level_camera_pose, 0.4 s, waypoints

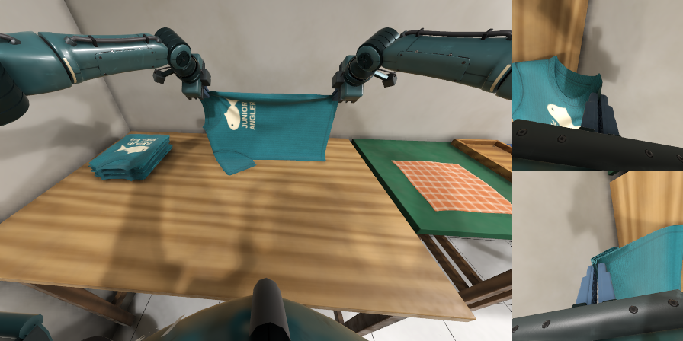R 268 167 601, 5 65 76, -4 76 -65, 5. L -175 165 629, 6 64 76, 4 -77 64, 4. Base. Head 3 39. Camera 1185, 0 63 78, 100 0 0
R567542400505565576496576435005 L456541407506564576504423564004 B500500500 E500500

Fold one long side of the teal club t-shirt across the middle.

R567531400505564576496576436000 L456530407506564577504423564000 E501500
